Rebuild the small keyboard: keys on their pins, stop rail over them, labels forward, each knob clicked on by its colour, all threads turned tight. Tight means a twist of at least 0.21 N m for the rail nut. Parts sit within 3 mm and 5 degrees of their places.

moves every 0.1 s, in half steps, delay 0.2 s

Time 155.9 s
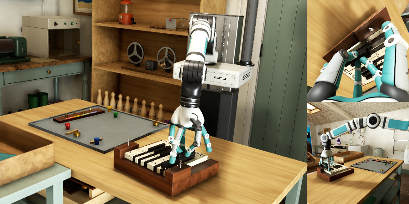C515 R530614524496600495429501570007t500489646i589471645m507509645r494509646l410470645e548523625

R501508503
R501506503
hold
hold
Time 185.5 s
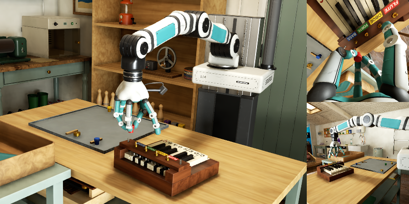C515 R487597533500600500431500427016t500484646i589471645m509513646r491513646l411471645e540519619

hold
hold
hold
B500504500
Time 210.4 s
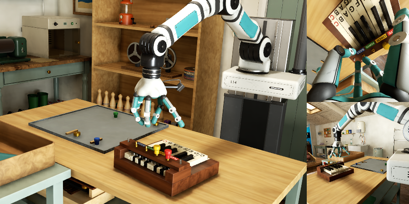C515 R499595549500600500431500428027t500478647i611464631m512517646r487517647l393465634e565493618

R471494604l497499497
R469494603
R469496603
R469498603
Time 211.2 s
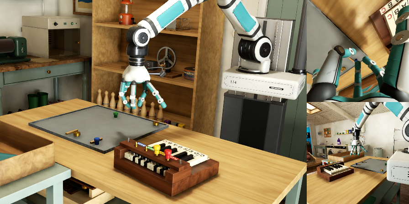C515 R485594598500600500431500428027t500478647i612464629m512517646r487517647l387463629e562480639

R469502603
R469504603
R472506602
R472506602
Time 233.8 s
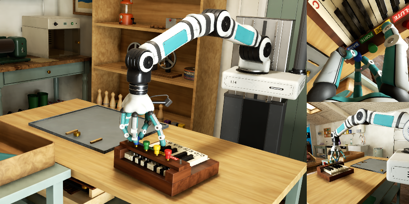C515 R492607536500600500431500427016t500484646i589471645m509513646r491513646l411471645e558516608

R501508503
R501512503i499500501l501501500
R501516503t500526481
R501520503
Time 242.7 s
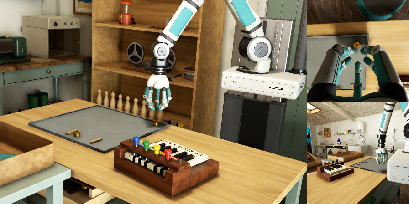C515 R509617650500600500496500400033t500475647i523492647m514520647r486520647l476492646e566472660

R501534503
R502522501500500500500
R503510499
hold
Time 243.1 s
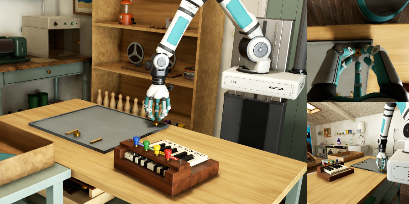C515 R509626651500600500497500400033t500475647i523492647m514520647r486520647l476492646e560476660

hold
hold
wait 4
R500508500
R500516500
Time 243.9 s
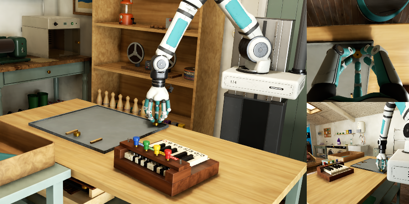C515 R509627650500600500496500400033t500475647i523492647m514520647r486520647l476492646e560476660

R500518500
R500516500
R500510500
hold
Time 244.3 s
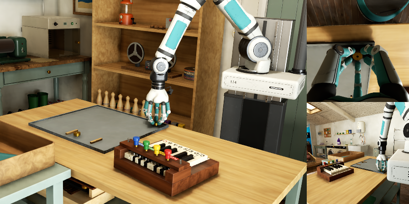C515 R509631650500600500496500400033t500475647i523492647m514520647r486520647l476492646e557478659

hold
hold
R502500501t500504500i497501500m498497500r502497500l503501500
R502502501t500506500i495502500m497496500r503496500l504501500
R502502501t500506500m497496500r503496500l505501500
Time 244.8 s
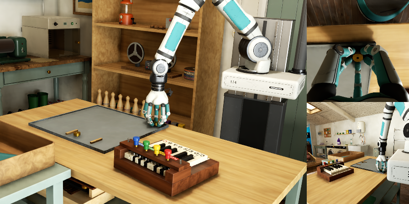C515 R509631650500600500496500400031t500477647i522493647m514519647r486519647l477493647e557479659

Rt500506500i495502500m497496500r503496500l505502500
Rt500501500i495502500r500499500l505502500
R502498501t500500499i499500499m500499499l505502500
R502494501t500505497i495501497m497495497r504495497l504501498
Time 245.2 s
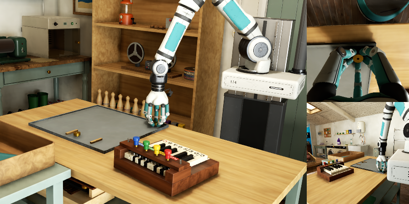C515 R509632650500600500496500400025t500480648i519494648m512517648r487517648l482494647e557479659

R502488501t500511495i488503494m493489494r509489494l510503494
R502478501t500515493i482506490m489484490r512484489l516505489
R502468501t500515493i481507489m488484489r512483489l518506489
R503450499l517505489
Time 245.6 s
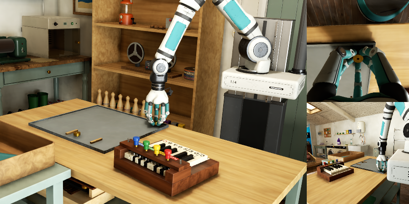C515 R509629650500600500496500400022t500482647i517494647m511516647r489517647l483495646e558477659

R502434492l517504490
R504422473500498500500
R508418453500496500500
R511428432500494500500
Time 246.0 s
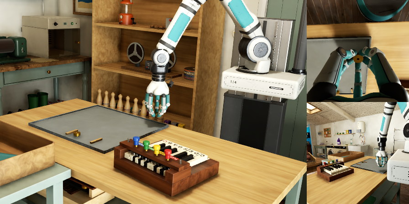C515 R510614646499600500497500400022t500482647i517494647m511516647r489517647l483495646e568470660

R513442415500494500500
R511456405500492500500
R511466401498492499500
R512474399498492499500i483508489r511482489
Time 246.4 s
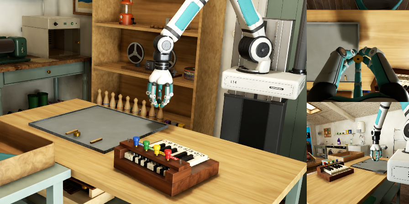C515 R512602627499600501503501400022t500482647i517494647m511516647r489517647l483495646e577466655

R514478400498492499500
R515484398498492499500
R513488397498492499500
R513490397500492500500
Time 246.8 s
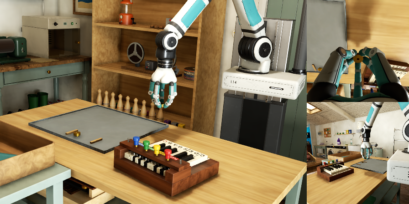C515 R515598604499600500509500400022t500482647i517495646m511516647r488516647l483495646e579467647

R513492397500492500500
R513496397498492499500
R513496397498492499500
R515498398498492499500
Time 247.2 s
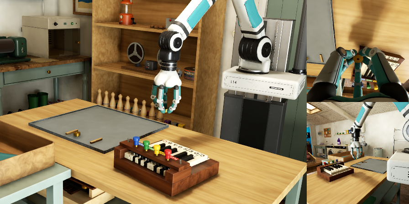C515 R517597584500600501514501401022t500482647i517495646m511516647r488516647l483495646e578471637

R515498398497490501500
R513500397497490501500
R513500397500492500500
R512500399500492500500
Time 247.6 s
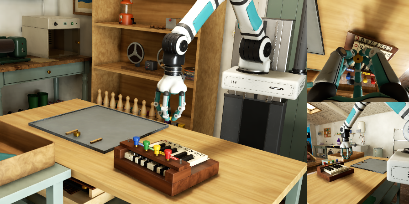C515 R520597560499600500521501402022t500482647i517495646m511516647r488516647l483495646e577479625

R512502399498492499500i484508490
R513502397497492501500
R513504397497492501500
R513506397498492499500
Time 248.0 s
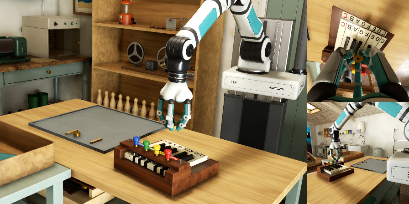C515 R523598537500600501527501404022t500482647i517495646m511516647r488516647l483495646e575490612

R511508401498492499500
R510512411497492501500
R509514422497494501500
R508520439500496500500
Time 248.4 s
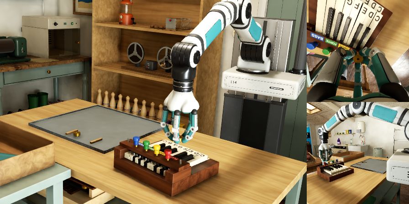C515 R525600515500600501533501405022t500482647i517495646m511516647r488516647l483495646e575508600

R505528462
R502526483497498501500
hold
hold
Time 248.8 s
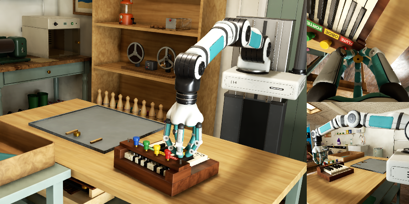C515 R527606505500600501535501406022t500482647i517495646m511516647r488516647l483495646e574524594

R498496504
hold
hold
hold
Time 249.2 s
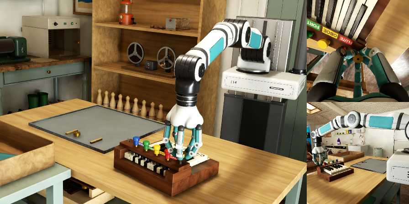C515 R527606505499600500535500406022t500482647i517495646m511516647r488516647l483495646e574524594

hold
R499496506
hold
Rt500513493i484508490m490483489r512482488
hold
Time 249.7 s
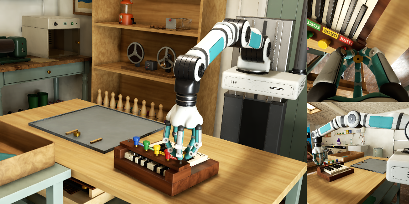C515 R526606506499600500535500406022t500482647i517495646m511516647r488516647l483495646e574523594

hold
R499500502
R498504504
R500506504
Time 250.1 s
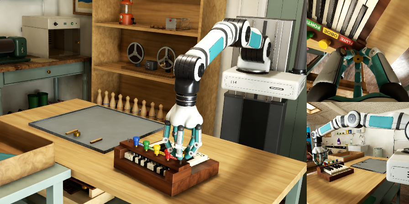C515 R526606506499600500535500406022t500482647i517495646m511516647r488516647l483495646e574524594

R500504504
R500504504
R500506504
R499508502
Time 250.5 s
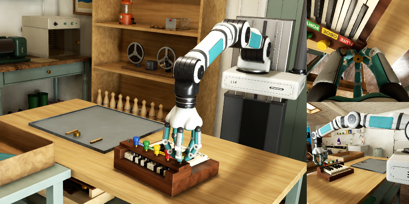C515 R526608506500600500535500406022t500482647i517495646m511516647r488516647l483495646e574524594

R499508502
R501506503
R501506503
R500506504
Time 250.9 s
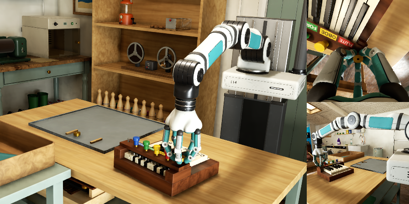C515 R526610506499600500535500406022t500482647i517495646m511516647r488516647l483495646e574525594

R501504503
R501498503
hold
hold
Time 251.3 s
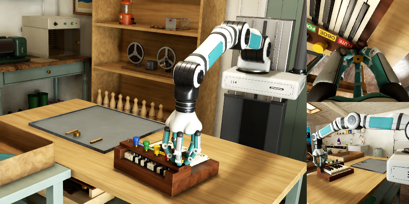C515 R526610506499600500535500406023t500481647i518494647m511516647r488516647l482494646e574525594

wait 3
Rt500510495i488507493m492487492r510486491l513504492
Rt500503499i496502498m497496498r503495498l505501498
Rt500499500i501500500m500501500r499500500l499500500
Rr500501500
Rm500501500r500501500
Rt500500499i501500499m501500499r500501499l500500499
Rt500497499i503500499m502502499r498502499l498499499
Rt500495499i504499499m503504499r497503499l496499499
Ri503499500m502503500l496499500
Rt500498500m501501500r499501500l498499500
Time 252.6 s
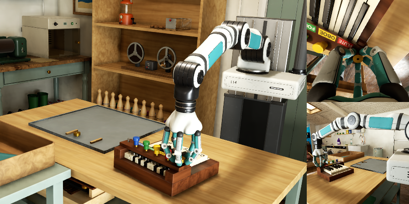C515 R526611506499600500535500406032t500477646i522493646m514519646r486520646l479493646e574525594

Rl499500501
Rr501499500
R498496504t500501500
R498490504
R500482504
R501474503
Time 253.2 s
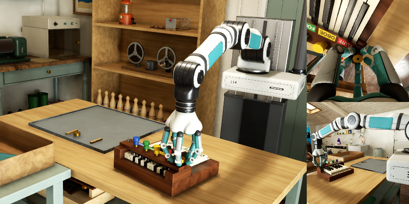C515 R526610506499600500535500406033t500476646i523493646m514520646r486520646l477493647e574525594

R501470503
R499478502
hold
hold
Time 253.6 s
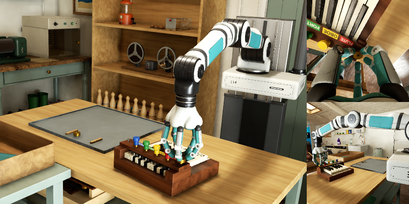C515 R526605506499600500535500406032t500476646i523493646m514520646r486520646l477493647e574523594

hold
hold
R501498503500492500500t500503500i498501500m499498500r502498500l503501500
R501498503499484497500t500506500i494502500m497495500r504495500l507502500
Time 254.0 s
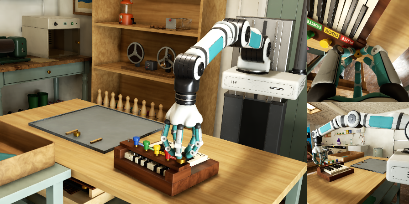C515 R526605506499600500535500406032t500476646i523493646m514520646r486520646l477493647e574523594

R501498503499482497500t500509500i491503500m495493500r506492500l510503500
R500498504500482500500t500505500i491503500m494492500r504494500l505501500
R501498503499480502500t500505500i495501500m497496500r503496500l506502500
R501496503500480500500t500504500i496501500m497496500r502496500
